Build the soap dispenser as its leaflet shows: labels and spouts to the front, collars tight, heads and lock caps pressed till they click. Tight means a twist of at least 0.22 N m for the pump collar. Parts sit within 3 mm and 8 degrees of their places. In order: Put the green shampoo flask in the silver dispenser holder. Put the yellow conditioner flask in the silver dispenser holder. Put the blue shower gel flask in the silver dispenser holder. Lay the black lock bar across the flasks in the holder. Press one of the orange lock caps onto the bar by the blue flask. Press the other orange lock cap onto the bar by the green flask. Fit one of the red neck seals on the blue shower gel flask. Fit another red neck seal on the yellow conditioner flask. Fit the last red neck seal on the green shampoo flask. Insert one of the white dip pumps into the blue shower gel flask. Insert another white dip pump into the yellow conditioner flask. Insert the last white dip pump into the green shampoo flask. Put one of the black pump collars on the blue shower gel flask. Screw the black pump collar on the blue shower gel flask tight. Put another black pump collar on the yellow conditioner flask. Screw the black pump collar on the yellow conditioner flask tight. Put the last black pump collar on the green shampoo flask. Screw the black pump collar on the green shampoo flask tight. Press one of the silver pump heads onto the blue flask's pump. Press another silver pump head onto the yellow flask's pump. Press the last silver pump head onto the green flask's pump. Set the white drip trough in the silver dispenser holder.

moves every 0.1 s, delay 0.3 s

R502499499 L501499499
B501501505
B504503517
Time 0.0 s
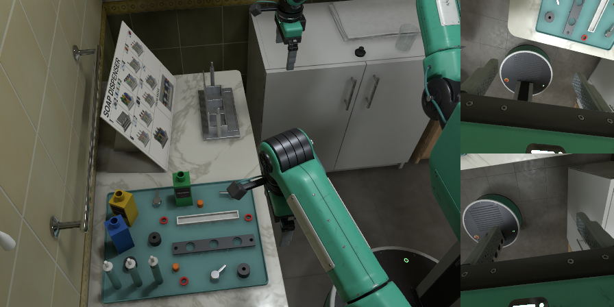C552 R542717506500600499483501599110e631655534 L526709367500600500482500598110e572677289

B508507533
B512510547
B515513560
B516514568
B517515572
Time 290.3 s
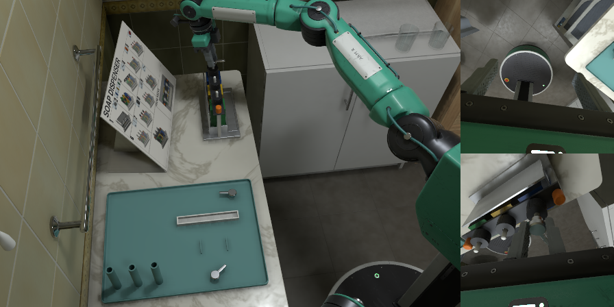C552 R489750534521598494524501597025e563686501 L538709295500600500444500583110e611676241

R501509499
R501509499
hold
hold
R501504499
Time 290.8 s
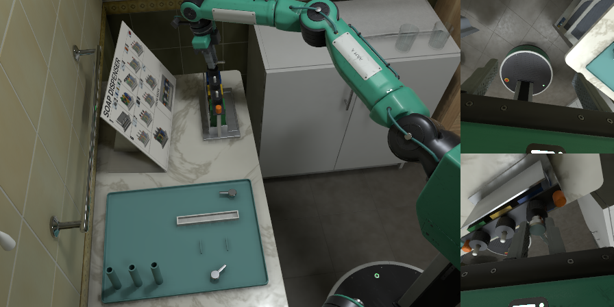C552 R489751534521598494524501597025e562686500 L538709295500600500443500582110e611676242

R502500499500499500514
R502499499500499500512
hold
R502496499
R502495499
R502488499
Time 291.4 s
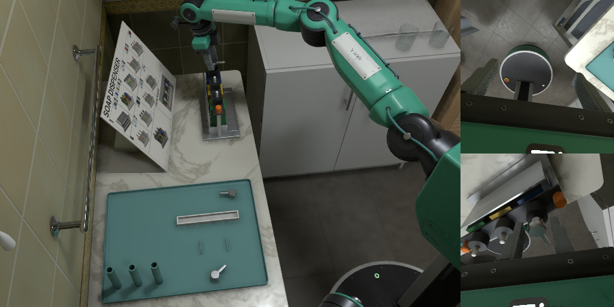C552 R489751535521598494523501597037e563686501 L537709295500600500444500583110e611677242

R502481496
R502482480500497501500
R503487461500494501504
R504494448500492502500
R504498443500491502500
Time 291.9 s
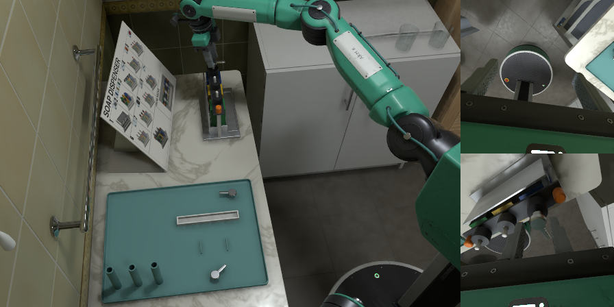C552 R489746533521598494523501597037e565683501 L537709295500600500444500583110e611676241

R503502442500490502500
R503504442500489502500
R503505442499488502500
R503505442499488502500
R503505442499488502500
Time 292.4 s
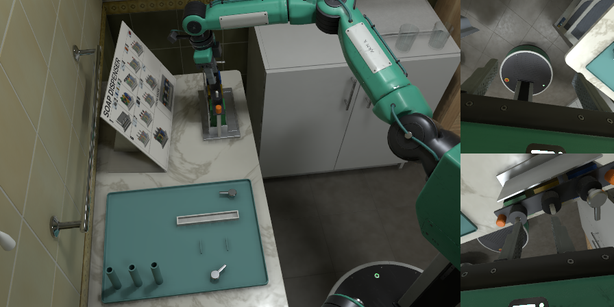C552 R490745506519598499507500600041e572677503 L538709295500600500443500582110e611676242

R503506442499487502505
R502507441499486503500
R502508442499486503503
R503508443499487503500
R503508442499486502500
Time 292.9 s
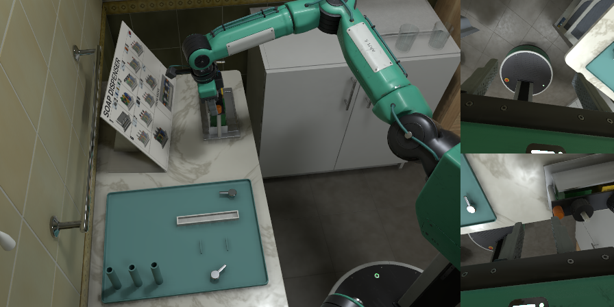C552 R490748476515599502484500599046e570679502 L537709295500600500444500583110e611676242

R503509442499486502500
R503509443498486502500
R503509443498486503500
R502510444498486503500
R502511443498486503500
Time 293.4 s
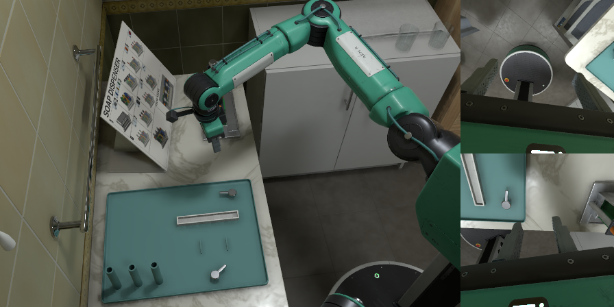C552 R491753446510599505460500592044e559690499 L537709295500600500444500583110e611676242

R502511443499486502500
R503512443499487502500
R503513444498488502500e470537467
R503513444498488502500
R503514444498488502500
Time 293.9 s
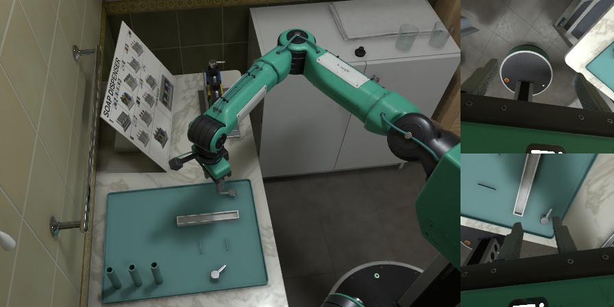C552 R491759417505600504438500579044e543710487 L537709295500600500444500583110e611676242

R503517445498489502500
R503519446498489502500
R503522448498490502500
R503524454499492501500
R502523467499494501500
